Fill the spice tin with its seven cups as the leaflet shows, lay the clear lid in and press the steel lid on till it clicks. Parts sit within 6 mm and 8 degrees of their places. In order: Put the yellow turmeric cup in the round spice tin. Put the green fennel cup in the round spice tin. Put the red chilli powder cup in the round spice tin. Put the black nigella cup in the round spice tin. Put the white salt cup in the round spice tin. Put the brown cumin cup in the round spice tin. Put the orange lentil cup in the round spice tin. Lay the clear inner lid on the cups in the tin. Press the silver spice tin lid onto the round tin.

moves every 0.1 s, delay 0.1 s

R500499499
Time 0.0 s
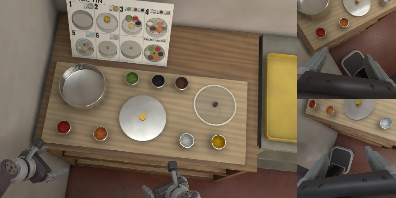C573 R508792266469590530590518540094e493695208 L423793285536590525569493428094e396696218

B501497498
L499499499 B505489492
R501500500 B511479484
B516469477
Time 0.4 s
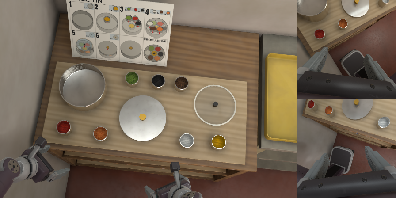C573 R511791266470590531591517539094e495695208 L427793287537590525567493426094e399696219

B519460470
B522452464
R501500500 B525446460
B526443458
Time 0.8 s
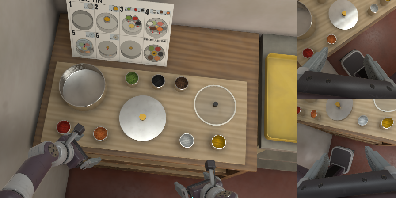C573 R538792268473590533594518530094e514695211 L456793296539590521560493420094e418696231

B527441457
B527442457
B526444459
B523449462
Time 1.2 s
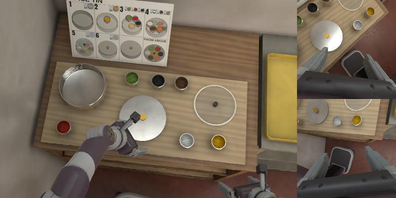C573 R574792265477590537597518517094e542695213 L496793305541590516549493413094e449696244

B520456467
B517465474
L496499499 B513474481
B507485489
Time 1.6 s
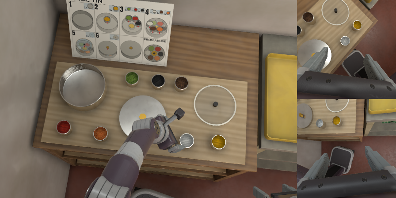C573 R599792260480590539598518508094e563695211 L525793307542590512541493409094e475696251

hold
hold
hold
hold
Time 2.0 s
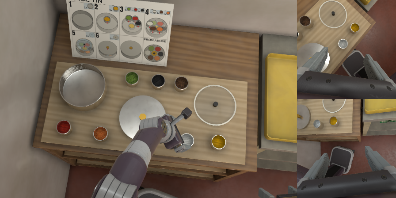C573 R601791260481590539598518507094e567695210 L528793307542590512540493409094e480696253

hold
hold
hold
hold
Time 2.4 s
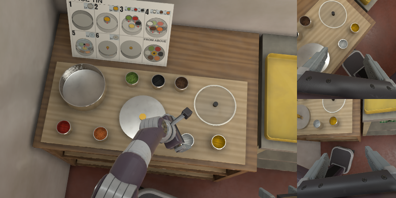C573 R601792260481590539598518507094e567695210 L528793307542590512540493409094e480696253

L502501500501501499460
L508505501502503498460
L517512501502507495460
L524520502503510493460
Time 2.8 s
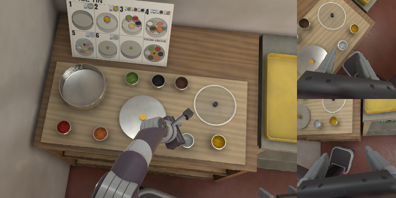C573 R601792260481590539598518507094e567695210 L531795307545589512536494407054e481697254

L529529503505511491464
L533536503505511490500
L532540503505511490500
L530541503505510489500
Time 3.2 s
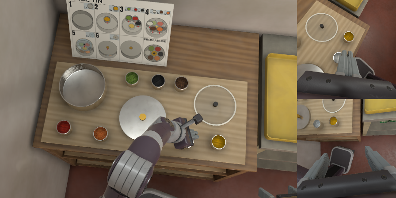C573 R601792260481590539598518507094e567695210 L544809308556582507520495402003e489704266

L527539502504509490500
L524537502504508491500
L520531501503506492500
L515524501502504494500
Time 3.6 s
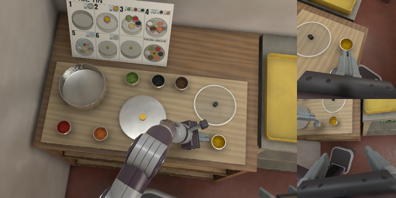C573 R601792260481590539598518507094e567695210 L556826309567574503506498400003e498720279

L510516500502503496500
L505509500501502497500
L502504500
hold
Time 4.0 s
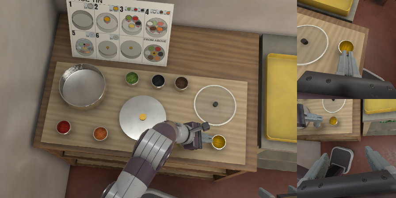C573 R601792260481590539598518507094e567695210 L560833309571571500501500400003e502729284

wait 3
L499499499
L499498499
L499498499
hold
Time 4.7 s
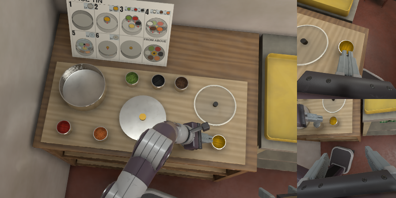C573 R601792260481590539598518507094e567695210 L560833309571571501501500400003e502729285

hold
L504500499
L509502500
L517505500
L524509500
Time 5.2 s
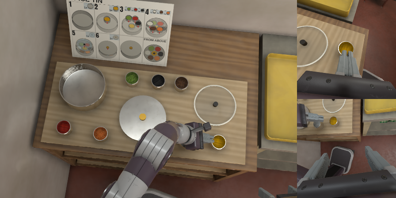C573 R601792260481590539598518507094e567695210 L562833309571571501501500400003e503730285

L523513500
L518516500
L511516500
L504515500
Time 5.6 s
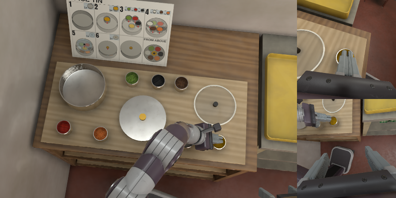C573 R601792260481590539598518507094e567695210 L572839309571571500501499400003e510736286

L500511500
L499506499
hold
hold
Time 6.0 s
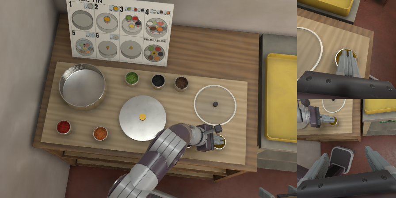C573 R601792260481590539598518507094e567695210 L573844309571571500501499400003e512741287

hold
hold
L500499499501500500532
hold
L500499499500500500500
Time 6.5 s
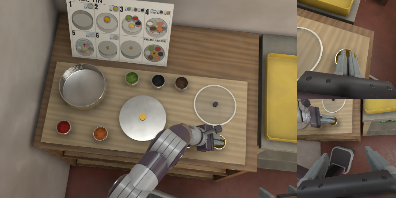C573 R601792260481590539598518507094e567695210 L573845309571571501501500400024e512741287

hold
hold
hold
L499494499
L497487500
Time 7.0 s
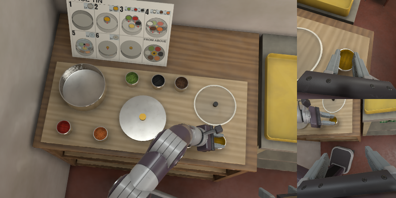C573 R601792260481590539598518507094e567695210 L573844309571571501501500400033e512741286

L493478502500499500500
L487471504500497500500
L476469509500494500500
L465472514500492500500
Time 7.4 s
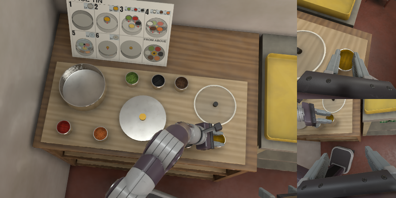C573 R601792260481590539598518507094e567695210 L571836310571571503504500400033e508733284

L457477519500490500500
L452483521500488500500
L450488522500486500500
L449491522500485500500
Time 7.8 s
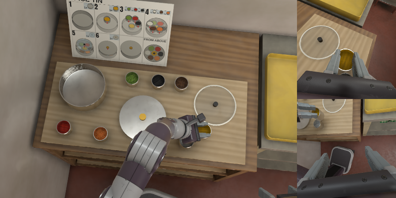C573 R601792260481590539598518507094e568695210 L553826318570570513518500402033e496724282

L448493522500485500500
L448495523500485500500
L447497523500484501500
L447499522499484501500
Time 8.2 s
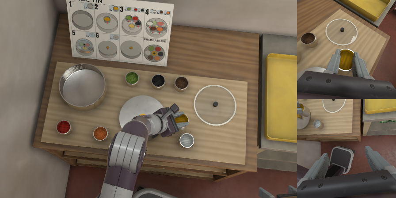C573 R601792260481590539598518507094e568695210 L531823328566570528540500408033e484720282

L447499522500484501500
L447500523500484501500
L447500523500483500500
L446500523500483500500
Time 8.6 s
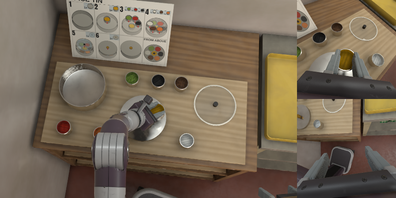C573 R601792260481590539598518507094e568695210 L509822338557571542560500420033e474720282

L445500522500484501500
L446500522500485501500
L446500522500485501500
L446500522500485501500
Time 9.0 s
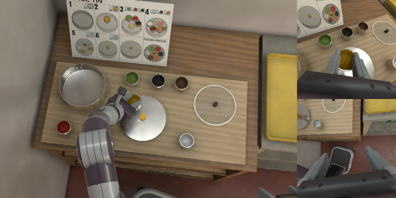C573 R601792260481590539598518507094e567695210 L486823348546571554577499436033e465721284

L446500521500486501500
L446500521501487501500
L446500521501487500500
L447500520500488500500
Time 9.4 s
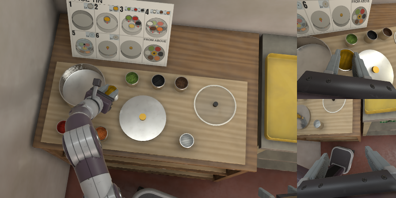C573 R601792260481590539598518507094e567695210 L463823359534571562588500452033e456724287

L452500518500490501500
L458500516500491501500
L466499512500493501500
L473499509500494501500
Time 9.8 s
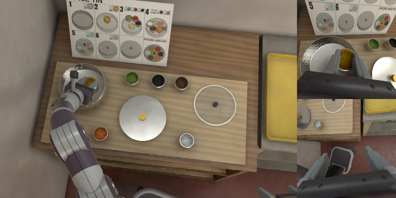C573 R601792260481590539598518507094e567695210 L443823367525571566594499466033e447728290

L482499506
L489499503501498500500
L495499501
hold
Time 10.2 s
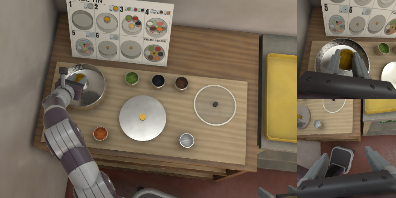C573 R601792260481590539598518507094e567695210 L434823371521571568596500471033e444730291

hold
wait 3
L501498499
L502498498
hold
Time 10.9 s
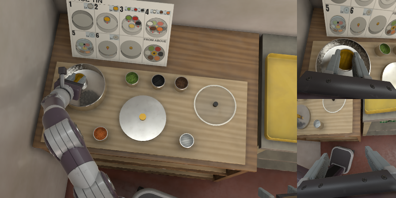C573 R601792260481590539598518507094e567695210 L434823371521570568596500471033e444730292

hold
hold
L500504500
L501510500
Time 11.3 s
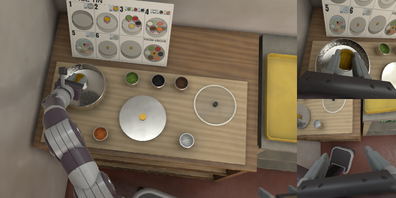C573 R601792260481590539598518507094e567695210 L434823371521570568596500471033e444730291

L501519500500499500500
L501526501
L501528500
L501525499
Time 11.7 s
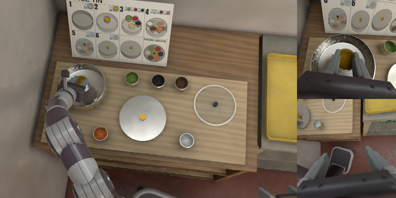C573 R601792260481590539598518507094e567695210 L435833371520571568596499472033e443736294

L500521499
L500516499
L500510499
L501505499
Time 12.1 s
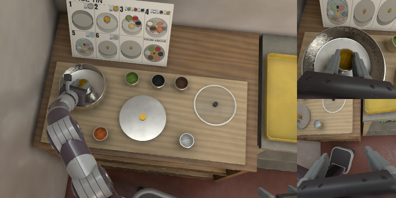C573 R601792260481590539598518507094e567695210 L435842371520571568596499472033e441744297

L501502498
L500500499
L500500499
hold
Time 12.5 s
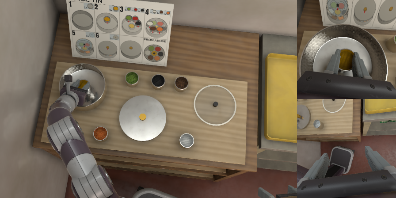C573 R601792260481590539598518507094e567695210 L435843371520571568596500472033e441745297

hold
L500500499500500500497
hold
L501499499500500500497
hold
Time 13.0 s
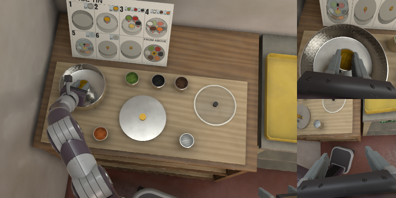C573 R601792260481590539598518507094e567695210 L434844371520571568596500472027e441745297

L501496499
L500492499
L502485499500501500500
L505477500500502500500
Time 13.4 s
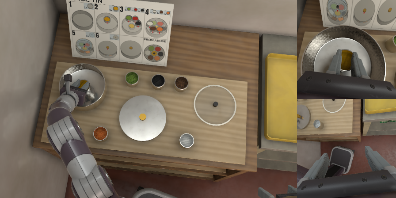C573 R601792260481590539598518507094e567695210 L435841371520571568596500472027e441744297

L515475501500504500480
L527478504500507500500
L539484506500511500500
L547490508500514500500
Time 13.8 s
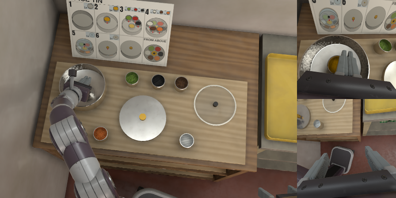C573 R601792260481590539598518507094e567695210 L443832372525571566593500464004e445737296

L549495508500515500500
L547501507500514500500
L540504505500512499500
L532507504500510499500
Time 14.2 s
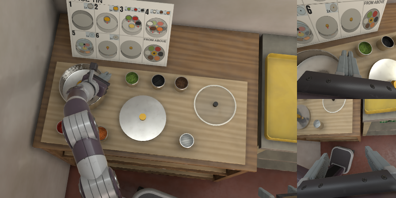C573 R601792260481590539598518507094e567695210 L464831376538571559584500446004e453736299

L523507502500507500500
L514504501500504500500
L507502500
hold
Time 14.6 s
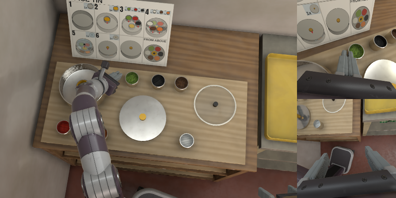C573 R601792260481590539598518507094e567695210 L472834377543571555579500438004e457738303

hold
hold
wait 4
L504500500
L509501501
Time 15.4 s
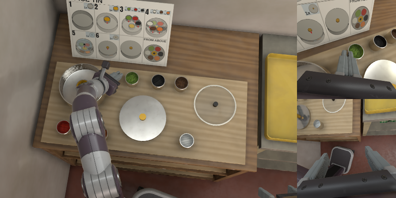C573 R601792260481590539598518507094e567695210 L473834377544571556579500438004e457739303

L517503503
L524506505501501500500
L525510505
L521513504
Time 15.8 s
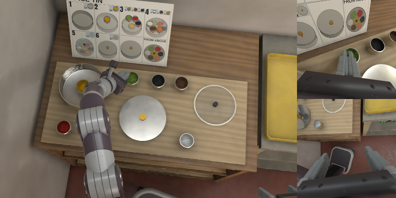C573 R601792260481590539598518507094e567695210 L481837379544571555578500438004e461741304

L513514502
L505513500
L501510499
L500505500
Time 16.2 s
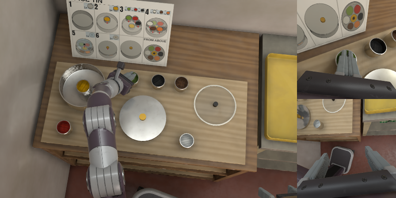C573 R601792260481590539598518507094e567695210 L486843380544571555578500438004e464746307

hold
hold
L500499499
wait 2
L501499498
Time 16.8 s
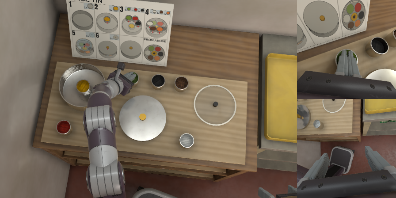C573 R601792260481590539598518507094e567695210 L486844380544571556578500438004e464747307

L502499497500500500531
hold
hold
hold
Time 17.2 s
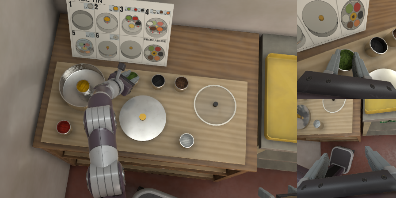C573 R601792260481590539598518507094e567695210 L486844380544571556578500438033e465747307

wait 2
L500495499
L500488499
L497478499500499500500
L492471499500497500500
